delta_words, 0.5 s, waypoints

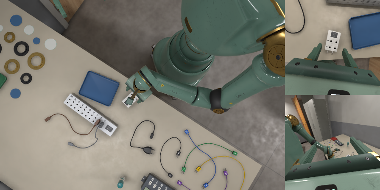R -158 522 295, 47 7 -88, -87 -11 -47, 110. L -36 930 80, -25 94 -22, -68 -1 73, 66. Camera 994, 0 100 9, 100 0 0

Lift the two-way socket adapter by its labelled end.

R right 0 L left 1 down 42 near 5 tipaway 0
